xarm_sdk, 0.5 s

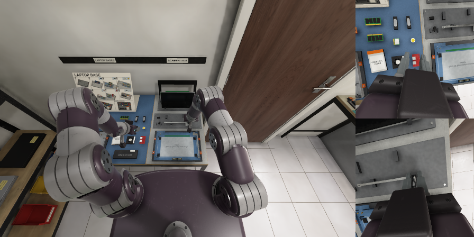R 566 -89 35, 41 1 -91, 0 -100 -1, 16. L 434 264 144, 51 -13 -85, -26 -96 -1, 30. Base. Head 0 55. Camera 16 1 850, 57 0 -82, 0 -100 0
right.set_servo_cartesian([565.9, -89.0, 34.8, -179.6, -23.9, -0.1])
right.set_gripper_position(142)
left.set_servo_cartesian([434.4, 263.9, 144.3, -179.6, -31.9, -15.6])
left.set_gripper_position(267)
base.move(0.0, 0.0, 0.0)
head.move(-0.1, 55.0)

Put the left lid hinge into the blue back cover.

right.set_servo_cartesian([566.7, -88.5, 34.7, -179.5, -24.1, -0.1])
right.set_gripper_position(0)
left.set_servo_cartesian([434.2, 263.9, 144.4, -179.6, -31.9, -15.6])
base.move(-0.2, 0.0, 0.0)
